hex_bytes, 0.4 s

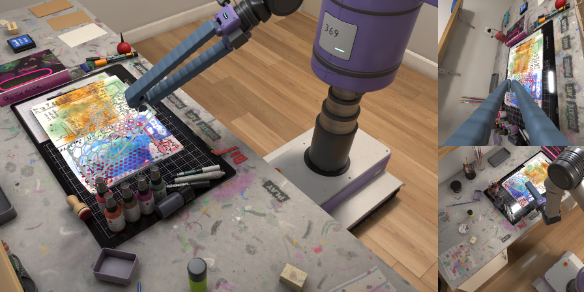R -194 608 778, -80 57 -19, 48 79 37, 0. Camera 1506, 0 70 71, 100 0 0

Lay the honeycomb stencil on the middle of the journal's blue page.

7C8B0C8A4800800800FFF
